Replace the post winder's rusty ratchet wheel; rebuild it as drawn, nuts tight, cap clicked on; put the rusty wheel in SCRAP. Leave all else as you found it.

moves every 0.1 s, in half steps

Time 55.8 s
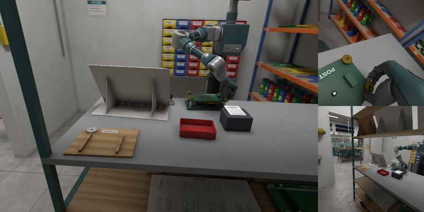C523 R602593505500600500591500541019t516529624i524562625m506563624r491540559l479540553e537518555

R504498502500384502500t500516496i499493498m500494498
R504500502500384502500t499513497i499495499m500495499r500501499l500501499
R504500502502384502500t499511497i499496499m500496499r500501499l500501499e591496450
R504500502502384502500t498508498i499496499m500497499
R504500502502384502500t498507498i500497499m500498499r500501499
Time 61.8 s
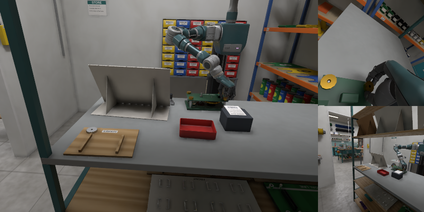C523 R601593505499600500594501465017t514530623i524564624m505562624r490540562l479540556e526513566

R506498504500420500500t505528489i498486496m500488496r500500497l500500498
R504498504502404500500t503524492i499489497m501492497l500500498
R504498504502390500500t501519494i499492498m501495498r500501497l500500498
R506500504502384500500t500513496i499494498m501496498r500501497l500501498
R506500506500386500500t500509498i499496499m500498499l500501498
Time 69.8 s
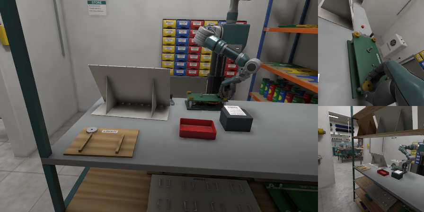C523 R602592505500600501416500555018t515531624i524566626m505560624r490543556l478542551e567511538

R500500498498386500500t499508498i499491497m501501500
R502500498498386500500t500506499
R502500498498386500500i498490497m500497499
R504498498498386500500t503508498i498490497
R506500498498386500500t504509497i498490497m500496499
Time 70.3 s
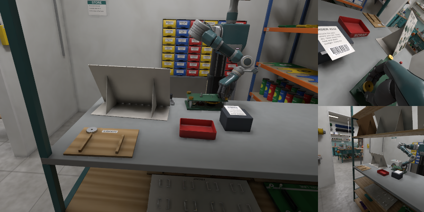C523 R601592505499600501409500458019t512530624i524565625m506563624r490543556l478542551e558503542

R506500498498386500500e424488540
R508498498498386498500t504510497e407504554
R508498500500384498500t505514496i498489497m500495498e397518567
R508498502500384498500t505519494i498487496m500494497e398530577
R508498502498386498500e414528576
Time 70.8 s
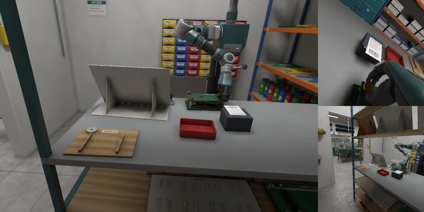C523 R601592505498600501488501401018t512530623i523564625m506562624r490543556l478542551e536504555

R508500504498390496500t506519495m500494498e441498559
R508498504498402496500t505514496i499491497m500496498e468472537
R510498504498452498500t502505499i500497499m500499500e485494517
R508498504498510498500t500499500i500501500m500501500e490526510
R508498504500562498500i500502500m500502500
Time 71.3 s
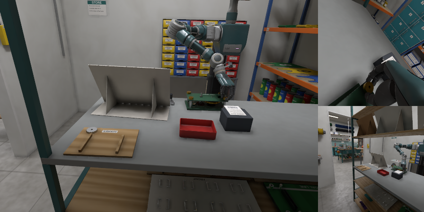C523 R601592505498600500543501409020t510528624i523564625m506562624r490543556l478542551e528504564

R506498504500594496500t501499500i500503500m500502500
R506498502498608498500t502499500i500503500m500502500
R504498502498612500500t502497500i500505501m500503500
R502500502498612500500i500503500e573514438
R502500502498612500500t500498500m500501499
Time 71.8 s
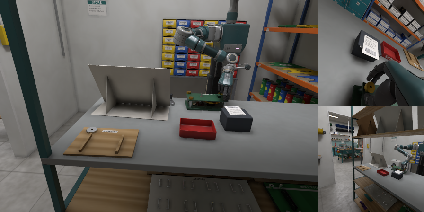C523 R602592505500600501455501411029t512525624i523569625m506568624r490543556l478542551e540512552

R502496502498612500500i500501500
R502498504500612500500t502499500i500502500m500502500r500500503l500498504e570528459
R502500504500612500500m500501501e570514463
R502500502500612502500r500500503e570484465
R502498500500612502500m500501501r500498504l501499504e568464469
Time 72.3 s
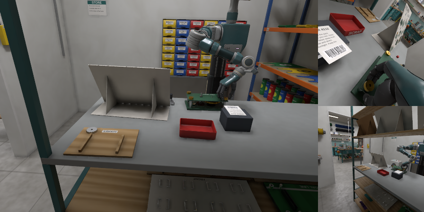C523 R602592505500600501401500489032t513523624i523571625m506570625r490543559l478540555e558515542

R502496500498612502500t501499500r500499503e557470477
R500496500498612500500m500501500r500497504l501500503e539488486
R498498502498612500500r500498504
R500500504500612500500l500500502
R502504506500610498500m500502501r500500502l500500501
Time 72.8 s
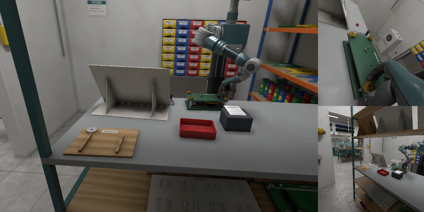C523 R602591505500600500437500578033t514523624i523571625m506569624r490540565l479539559e566513538

R500504504498610500500
R500500502498610500500t501500501
R500500502500610498500
R500498502498612498500
R500500502498612500500
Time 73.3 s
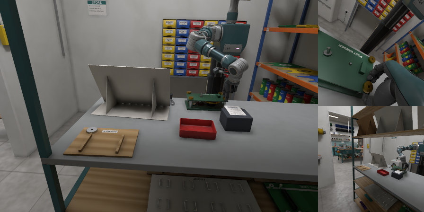C523 R602592505499600500530500595034t515522625i523571625m507571625r490540566l479539559e555519543

R500498502498610500500
R500500502498610498500
R500498502498610498500
R500498502498610498500
R502498502496608498500t500504500i500498500m500497500
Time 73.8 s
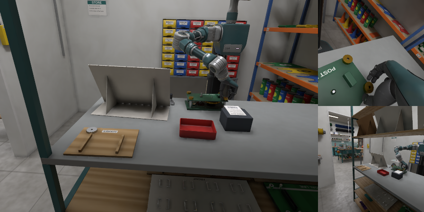C523 R602592505499600501596501527034t515523625i523571625m507571625r490540566l479539559e535519557

R502498502496596498500t500506500i500496500m500495500
R502496502498584500500t500506500m500495500e464464536
R502498502498570500500t500504500i500496500m500495500
R504498504498542498500t500500499i500496500e490470510
Rt501511497i500497499m499496498r500500499l500500499
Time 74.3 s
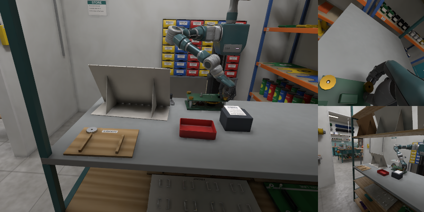C523 R602592505500600500592500460023t514527625i523565625m507565625r490540566l479539559e526511566

R504498504t503523493i499493498m499492497r500500497l501500497
Rt503519494i499495498m499494497
R506496502498492500500t504526491i499491497m500491496r500500497
R506498502500464502500t504526490i499489496m500490495r500500497l501500498e506528494
R506498502500434502500t504527490i499488496m500489495l501500498
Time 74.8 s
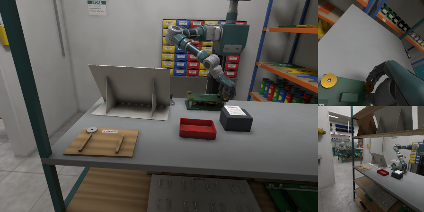C523 R601592505499600500595501468018t514530624i523564624m506563624r490540562l479539556e527512565

R506498502500412500500t503525491i499489497m500490496r500500497l500500498
R506498504500398500500t503524492r500500497l500500498
R506498504502388500500t503522492i498491497m500492497l500500498
R506498504502386500500t502519494i498492498m499493498r500501498l500501498
R506498506502384500500t502516495i499495498m499495498
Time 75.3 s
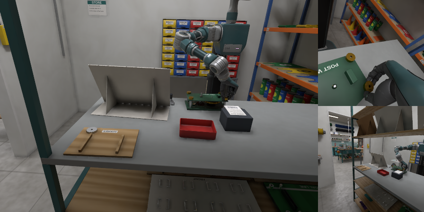C523 R602592504500600499584501554019t515530624i523564625m506563624r491540558l479540553e540519553

R506498506502384502500t501515496m500496499l500501499
R504498506502384502500t500513497i499495499m500497499r499501499l500501499
R504498506502386502500t500514496i499494499
R504498504502386502500t500515496m500496499r500501499l500501499e574486466
R504498504502384502500t499514496r500502499
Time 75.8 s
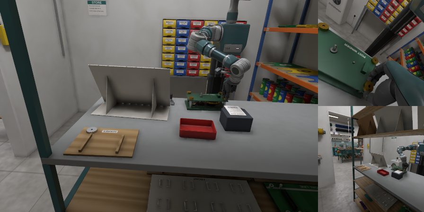C523 R602592505500600499499501600019t515529624i523565625m506563625r490541557l478541551e560519541

R504498504502384502500t499512497i500495499m500497499
R502498504502386502500t499510497i500496499m500497499e535470486
R502498502500386502500t498509498i500497499m500498499
R502498502500384502500t498507498
R500500500500384502500i499494498m501500499
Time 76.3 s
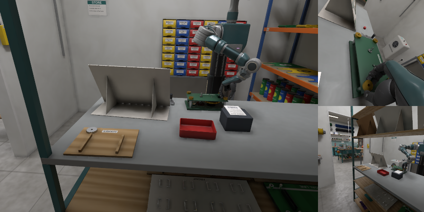C523 R602592505500600499414500551019t515532624i524568625m506562625r490543556l478542551e566511538

R500500498500386500500
R502498498500388500500t501507498i499493498m500497499
R504498500500388502500t504512497i499491498m500493498e463462516
R504498500500386502500t505518494i498489497m500490497
R504498500500386500500e434480533
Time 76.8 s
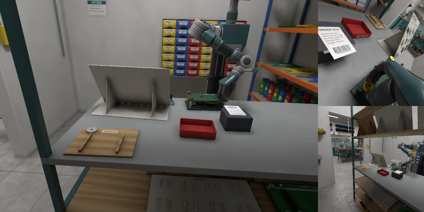C523 R601592505499600500411500454018t511531624i524565625m506563625r490543556l478542551e558502542

R506498498498386500500t505517495m500492497e422492542
R506498498498386500500t505515495i499491497m499493497e407506556
R508498500500386500500t506514496i499492498m499494498e399526569
R508498500500388498500t506513497m500495498e398534579
R506498500498388498500t506513497i499493498e420518572
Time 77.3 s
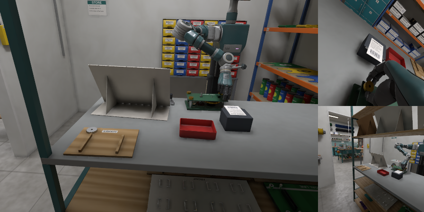C523 R601592505499600501492501400018t511531624i523565625m506563625r490543556l478542551e535505557

R508500502498392498500t506513497
R508498502500412498500t503508498i500496499m500497499
R508498502500464498500t500502500i500499500m500499500e489498514
R508498502498520498500t500499500i500501500m500501500e488530509
R506498504500570498500i500502500m500502500
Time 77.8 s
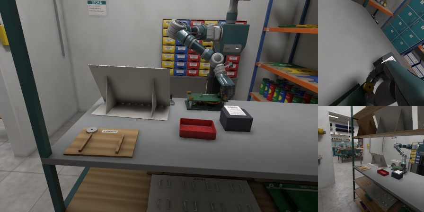C523 R602592505499600500541501409021t510528624i523565625m506563625r490543556l478542551e528504564

R506498502500598498500t502500499i500503500m500503500
R506500502498610498500t501499499i500504500m500502499
R502500500498614500500t502495500i500506501m500505500r500499502l500499501e563526441
R500500502500614500500t502495500i500504500m500505500r500497503l501497503e577512436
R500500502500614500500t503496500m500504500r500498506l501498505
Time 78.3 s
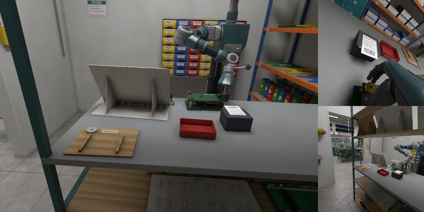C523 R602592505500600500452501412032t512524624i523571625m506570625r490541558l478540552e541512552

R502498502498614502500t502498500i501500500m500501500r500499504
R502500504500614502500r500500503l500500502
R502500504502612500500r500500502l500500502e572514463
R502500504502612500500r500500502e574476464
R502496502500612500500r500500502e568460469
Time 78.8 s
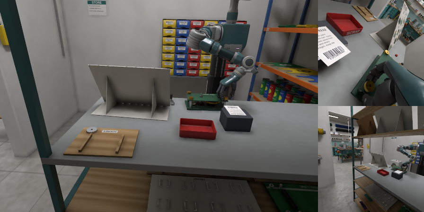C523 R602592505500600500400500493035t514522624i524571625m506571625r490540563l478539557e559514541

R502496502500612500500r500500502l500500502e557472477
R500496502500612500500r500500502
R500498502500612500500r500500502
R500500504500610500500l501500501e500524502
R502504508500610500500m499501501
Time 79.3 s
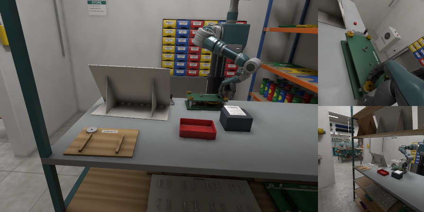C523 R602591505499600500440500580034t514522624i524571625m506570624r490540566l478539559e566514538

R502502506500610498500m500502501
R500498502500610498500
R500500502500610498500
R502500502498610498500
R502500504498610498500
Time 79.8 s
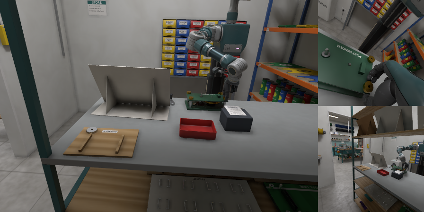C523 R602592505499600500534500594035t514522624i524571625m506572625r490540566l479539559e555519544

R500498502498610498500
R500498502498610498500m500499500
R502498502498610498500
R502498504498610498500
R502498504498606498500t501503500i500497500m500496500
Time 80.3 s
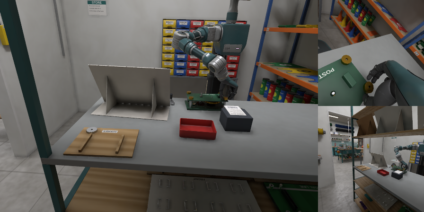C523 R602592505499600500597501523034t514522624i524571625m506571625r490540566l479539559e534518558

R502496504498594498500t501504500i500496500m500495500
R502498502498582500500i500495500m500495500e468464533
R504498502498564500500t500503500i500495500m500496500
R506496502498536498500t500503500
R504498504t500498500i499500500m500499500
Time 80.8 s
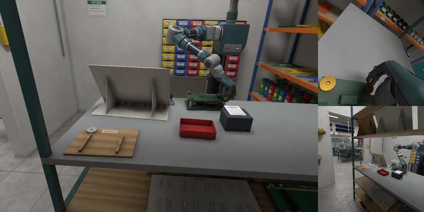C523 R602592505499600500591501459024t514525624i524564625m506565625r490540566l479539559e526511566

Rt501508498i499497499m500496498r500500499l500500499
Rt503522494i498491497m499490496r500500497l500500498
Rt504534487i498484495m499484493l500500497
R504498502500498500500t505534486i498484494m499485493r500500497
R504498502500474502500t505536484i498482493m499483492r500500497l501501497
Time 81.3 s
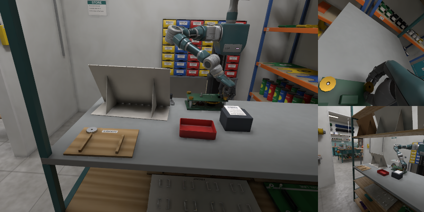C523 R602592505500600500591500459018t514529623i523562625m506561624r490540563l479539557e526511566

R504498502500442502500t505533486i498483494m500484493r500500497
R504500502500418500500t503527490i498486496m500488495r500500497l501501498
R504500504500402500500t502520494i498490497m501492497r500500497l500500498
R502500504500392500500t501515496i499493498m500494498l500500498
R504500504502388502500t500511497i499495498m500496498r500501497l500500498
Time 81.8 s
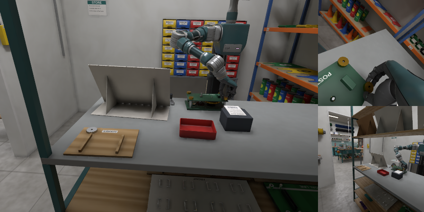C523 R602592505500600499595500531019t515528624i523563625m506561625r490540559l479540553e535518557

R502500504502388502500t499508498i500496499m500498499l500501498
R502500504502386502500t499506499i500497500m500499500
R502500502500386502500t499505499r499502500l500501500
R502500502500386504500t499509498i499496499m500498499r499502500
R502500502500386504500t499507498
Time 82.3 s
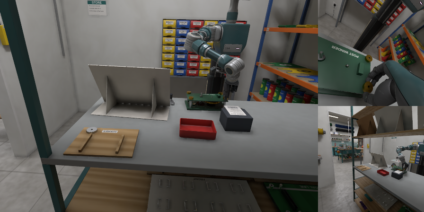C523 R602592505501600500524500597020t515527624i524563626m506561625r490542557l478541552e556519543

R502500502500386504500t499505499i499497499m500499500
R502500500500386504500t498504499m500500501r500499501l500500501e549478480
R502498500498386504500t499508498i499495498m500499499e537466484
R500498500498386502500t499509498i499493498m500497499r500500499l501500500
R500500498498386502500t499507499l500500499
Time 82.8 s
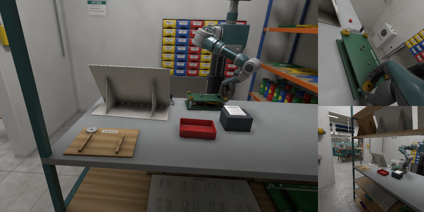C523 R602592505501600500430500572019t515529624i524565626m506562625r490542558l478541553e566513539

R502498498498386502500t500508498i499491498m500496499e500460500
R502500498498386502500i499492498r500501499
R504498498498386502500t500505499i499493498m500497499
R504498496498386500500t500503499i499494498m500498499
R504498496498386500500t500501500i499495499m500499500r500500501
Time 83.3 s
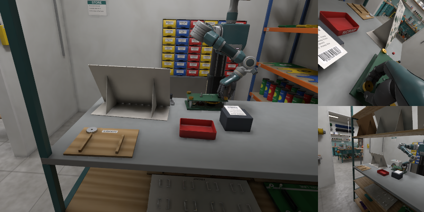C523 R601592505499600501402500479019t513530624i524565626m506562625r490543556l478541552e561504540

R506500498498386500500t501501500r500499502l501500501
R506500500498386500500t503504499i499493498m500497498e422490540
R508498502498384498500m500496498e407506554
R506498502498384498500t503504499i500496499m500497499e401516565
R508498504500384498500t504507499i500495499m500496499e400530575
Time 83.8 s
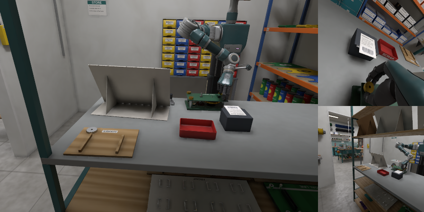C523 R601592505499600501466500406020t512528624i523563625m506563625r490542558l478541552e542502551

R506498504500386498500t504512497i499493498m500494498r500500499e410530578
R504500504498390498500t504514496i499491497m500492497r500501498l500500499
R506500504498398498500t504512497i499492497m500494497
R506498504498434498500t504510498i499493498m500495498
R506496504498474498500i499494498
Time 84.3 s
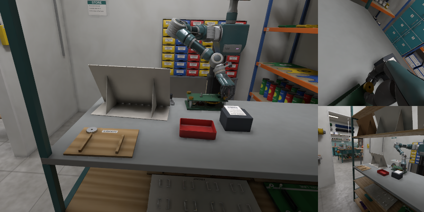C523 R602592505499600500551501414019t513528624i524562625m506562625r490543557l478541552e529501563

Rt504512497l500501499
R504498504m500496499
Rt505511498i499495499m500497499
R506492504500500500500t505510498
R506484504i499495499
